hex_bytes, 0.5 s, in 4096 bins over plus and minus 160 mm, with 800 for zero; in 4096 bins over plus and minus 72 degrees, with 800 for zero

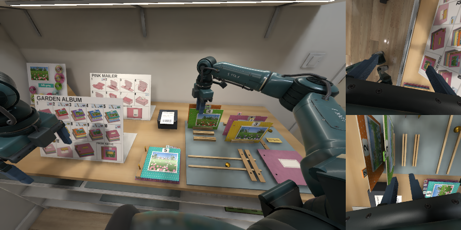R 135 328 476, 1 100 0, 20 -1 -98, 26. L -345 289 185, -16 99 2, 10 0 99, 108. Base. Camera 510, 0 61 80, 100 0 0

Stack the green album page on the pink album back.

AB66CE7207F1802977C3A800800800800800800047800800800
